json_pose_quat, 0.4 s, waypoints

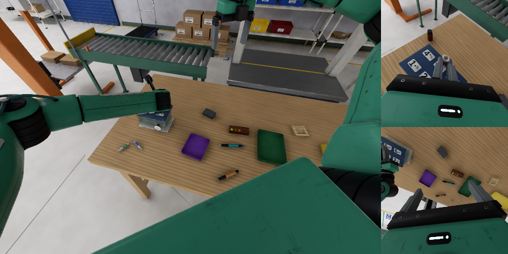R 607 -381 433, 0 0 -100, 0 -100 0, 110. L 739 -93 165, 82 2 -58, 2 -100 0, 9. Camera 127 -32 663, 58 -24 -78, -38 -92 0
{"right": {"position": [0.607, -0.381, 0.433], "rotation": [0.001, -1.000, 0.000, 0.001], "gripper": 0.110}, "left": {"position": [0.739, -0.093, 0.165], "rotation": [0.005, -0.888, -0.007, -0.460], "gripper": 0.009}}

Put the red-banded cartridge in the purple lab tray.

{"right": {"position": [0.607, -0.382, 0.433], "rotation": [0.000, -1.000, 0.000, 0.000]}, "left": {"position": [0.738, -0.095, 0.191], "rotation": [0.003, -0.888, -0.007, -0.459], "gripper": 0.000}}
